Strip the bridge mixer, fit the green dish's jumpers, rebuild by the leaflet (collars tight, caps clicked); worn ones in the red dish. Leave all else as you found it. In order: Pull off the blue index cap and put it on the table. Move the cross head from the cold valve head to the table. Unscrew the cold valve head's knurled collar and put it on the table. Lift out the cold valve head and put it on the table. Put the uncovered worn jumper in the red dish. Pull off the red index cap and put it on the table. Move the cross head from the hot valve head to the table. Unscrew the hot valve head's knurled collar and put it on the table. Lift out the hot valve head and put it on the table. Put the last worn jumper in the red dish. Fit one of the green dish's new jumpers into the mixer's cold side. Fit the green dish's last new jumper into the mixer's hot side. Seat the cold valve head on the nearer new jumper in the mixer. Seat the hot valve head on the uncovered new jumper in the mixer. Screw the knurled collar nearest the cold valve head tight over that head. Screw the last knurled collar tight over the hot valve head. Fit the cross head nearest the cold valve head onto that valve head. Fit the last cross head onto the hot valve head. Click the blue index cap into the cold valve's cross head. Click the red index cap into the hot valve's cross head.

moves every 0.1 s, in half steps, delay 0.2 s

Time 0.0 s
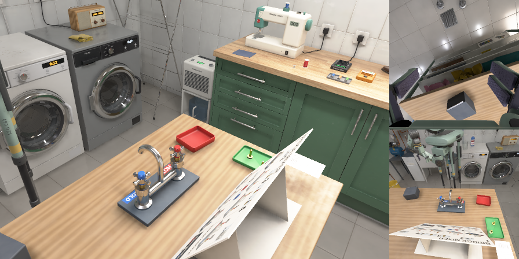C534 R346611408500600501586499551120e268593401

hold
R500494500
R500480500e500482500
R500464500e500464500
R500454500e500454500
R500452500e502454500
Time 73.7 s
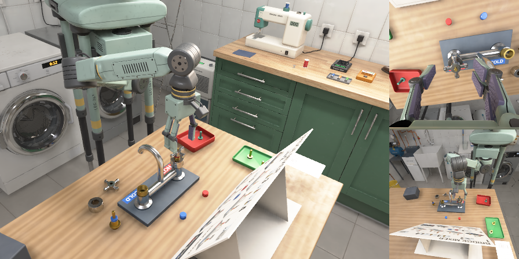C534 R496627429501600499428500430070e417594463

hold
hold
hold
R500516500
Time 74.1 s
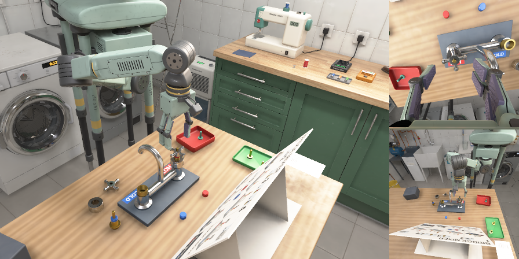C534 R494627431500600500426500433070e414594464

R500532500
R500540498500498500500
R500538498
R500530500
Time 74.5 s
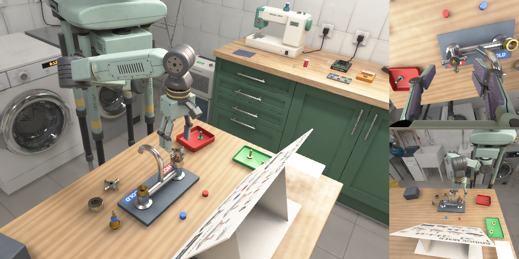C534 R494630431500600500426500433070e414595463

R500518500
R500508500
hold
hold
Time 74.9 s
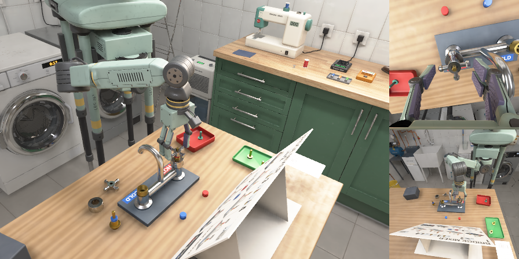C534 R494637431500600500427500432070e412598462

R500500500500500500478
hold
hold
hold
hold
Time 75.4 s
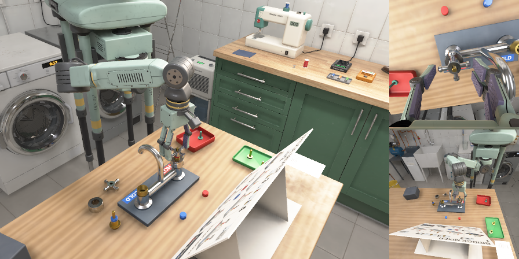C534 R494637431500600500427500432065e412598462

hold
hold
hold
hold
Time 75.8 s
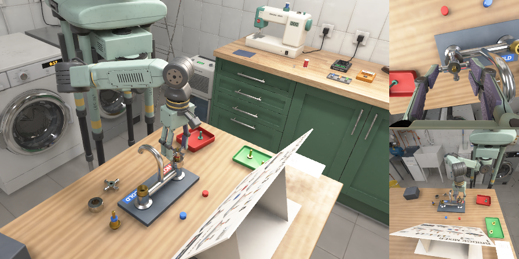C534 R494637431500600500427500432057e412598462

hold
R500484500
R502466500
R504448501
R507444504
